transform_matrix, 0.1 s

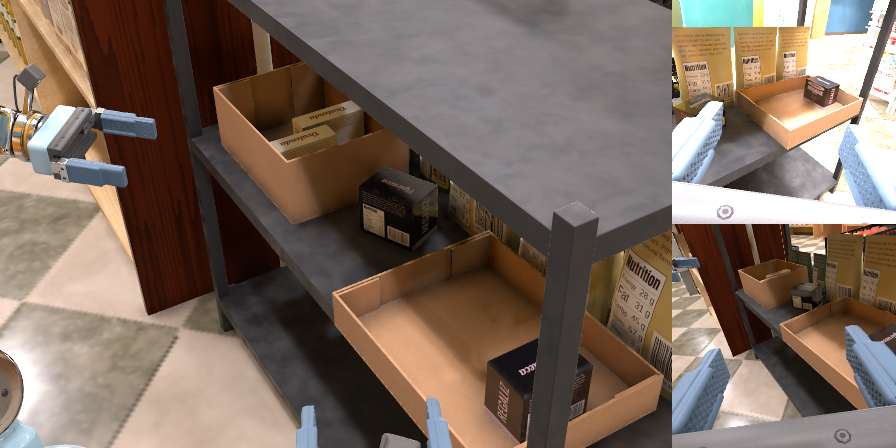R 383 -214 258, 46 88 -15, 89 -46 1, 94. L 355 355 244, 75 -65 -9, -66 -75 -9, 94. Camera 147 -650 832, 36 72 -59, 88 -48 -5
right matrix: 0.054 0.888 0.457 0.383 0.136 -0.460 0.878 -0.214 0.989 0.014 -0.146 0.258; gripper: 0.094
left matrix: 0.009 -0.657 0.753 0.355 -0.125 -0.748 -0.652 0.355 0.992 -0.088 -0.089 0.244; gripper: 0.094

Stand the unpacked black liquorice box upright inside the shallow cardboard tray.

right matrix: 0.054 0.888 0.457 0.383 0.136 -0.460 0.878 -0.214 0.989 0.015 -0.146 0.258
left matrix: 0.074 -0.719 0.691 0.390 -0.132 -0.694 -0.708 0.352 0.988 -0.039 -0.147 0.229
